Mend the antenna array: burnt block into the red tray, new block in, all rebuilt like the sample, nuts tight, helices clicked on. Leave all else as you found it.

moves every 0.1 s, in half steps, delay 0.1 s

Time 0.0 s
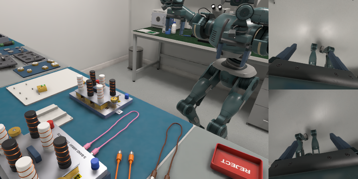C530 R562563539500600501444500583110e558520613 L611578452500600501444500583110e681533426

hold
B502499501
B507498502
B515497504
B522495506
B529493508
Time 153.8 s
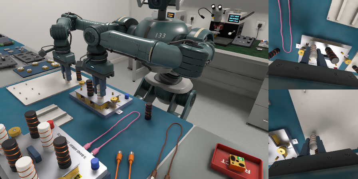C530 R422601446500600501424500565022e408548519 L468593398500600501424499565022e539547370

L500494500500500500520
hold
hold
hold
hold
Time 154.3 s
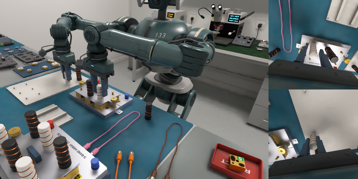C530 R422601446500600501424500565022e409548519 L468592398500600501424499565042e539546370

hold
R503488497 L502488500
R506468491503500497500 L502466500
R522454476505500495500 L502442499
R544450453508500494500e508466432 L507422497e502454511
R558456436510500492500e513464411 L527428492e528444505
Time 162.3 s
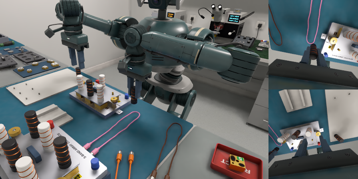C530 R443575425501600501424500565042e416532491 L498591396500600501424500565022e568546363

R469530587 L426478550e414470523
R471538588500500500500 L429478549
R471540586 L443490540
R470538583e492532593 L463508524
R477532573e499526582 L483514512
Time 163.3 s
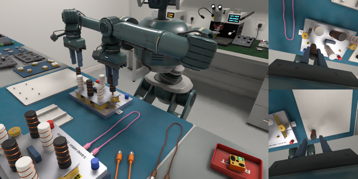C530 R432588459501600501424500565042e411545530 L479588410500600501424499565022e543541370

R500528502500500502500 L500504500
R500556502 L500508500
R500560502 L500510500
R500548502500500500460 L500512500
R500528502500500500460 L500516500
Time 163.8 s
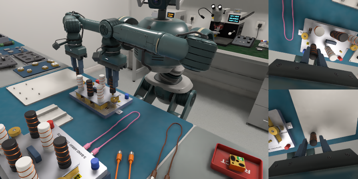C530 R432599460500600501424500565042e410548530 L479590410500600501424499565022e543541370

R500510502500500500460 L500520500
R500500500 L500522500
L500522500
L500528500
L500534500
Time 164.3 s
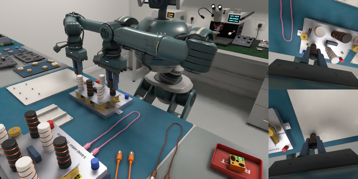C530 R432601460500600500424500565022e410549531 L479592410499600500424499565022e543543369

hold
hold
L500524500
L500516500
L500506500
L500498500
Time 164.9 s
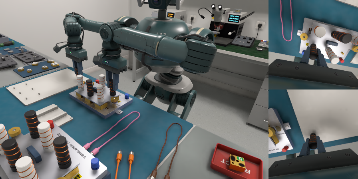C530 R432601460500600500424500565022e410550531 L479593410500600501424499565022e543543369

L500496500
hold
L500494500
hold
L500494500500500500520
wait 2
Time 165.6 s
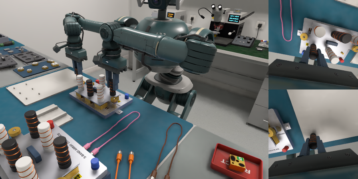C530 R432601460500600500424500565022e410550531 L479592410499600500424499565028e543543369

hold
R500498500 L500498500
R503478497 L500480500
R511458488 L502454500500502500538
R529450466 L507428497
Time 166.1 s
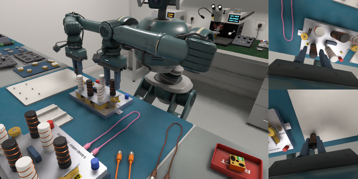C530 R432599459500600500424500565022e410549530 L478590410500600501424499565042e543542370

R546452443e499456426 L514416491
R558466429 L540430479
R565482425 L568454467e575470487
R567490423 L584482456e598476484
R563492426 L589502453e603500481
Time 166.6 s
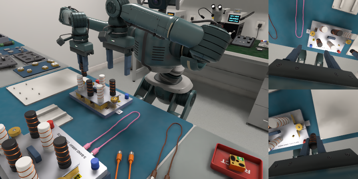C530 R445588444500600501424499565022e410539510 L487572405499600501425499566080e552533369

R549494440 L589510453e599520482
R534496459 L586512457e595526490
R517498479 L570510465
L549506477
L524504487
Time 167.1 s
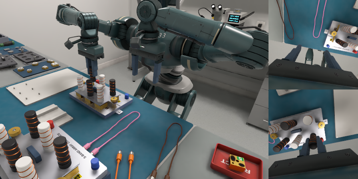C530 R456587430500600501424499565022e415535492 L510573393499600501425499566080e579537365

hold
hold
hold
R500506502
R500512502
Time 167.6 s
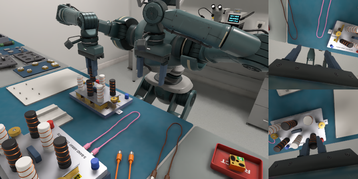C530 R456587430500600501424499565022e415535492 L513574391500600501425499566080e582538365

R500514502
R500514500
R500516500
R500518500
R500520500
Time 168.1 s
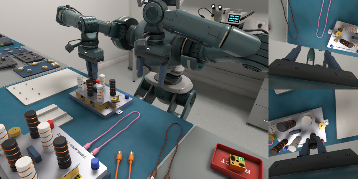C530 R456591431500600501424499565022e414537492 L513574391500600501425499566080e582538365

R500522500
R500528500
R500534500
hold
hold
